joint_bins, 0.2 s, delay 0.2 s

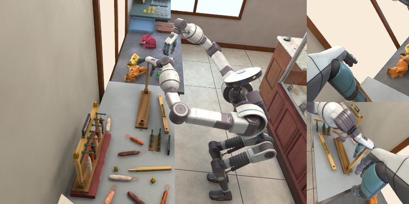R joints -23 107 95 92 115 -89 -19, 657 -454 345, 0 0 -100, 70 72 0, 37, tips 22 29 153, 30 87 155, 6 86 154. L joints 130 5 -73 86 40 -66 56, 845 -310 254, 42 -24 -88, -76 43 -48, 119, tips 22 14 152, 30 -130 154, 6 -130 154. Torso joints 276. Base. Camera 758 1468 1332, 0 -78 -62, -100 -6 8

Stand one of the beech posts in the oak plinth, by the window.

128 128 128 128 128 128 128 79 128 128 128 128 128 128 128 128 128 125 129 128 129 128 130 128 255 128 128 128 128 128 128 128 128 128 128 128 128 128
